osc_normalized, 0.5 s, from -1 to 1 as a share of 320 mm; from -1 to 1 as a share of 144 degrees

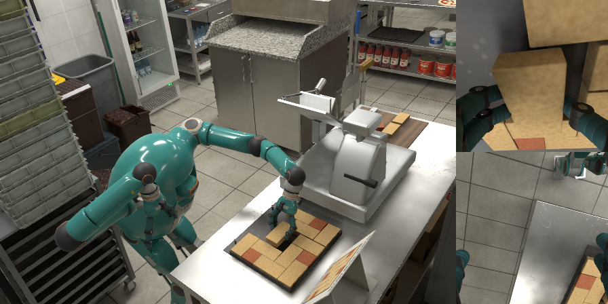R 271 -359 262, 0 0 -100, 0 100 0, 126, tips 0 -75 146, 12 74 147, -12 74 147. L 580 -55 52, -19 -35 -92, 87 -48 0, 50, tips 0 37 146, 12 -31 146, -12 -28 145. Base. Camera 963 -1099 1190, -39 73 -56, 91 40 -12

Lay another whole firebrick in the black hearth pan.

[0.000, 0.000, 0.000, 0.000, 0.000, 0.000, -1.00, 0.000, 0.000, 0.000, 0.000, 0.000, 0.000, 0.000, 0.000, 0.000, 0.001, -0.001, -0.064, 0.000, 0.000, 0.000, 0.45, 0.000, 0.000, 0.000, 0.000, 0.000, 0.000, 0.000, 0.000, 0.000, 0.000, 0.000, 0.000]
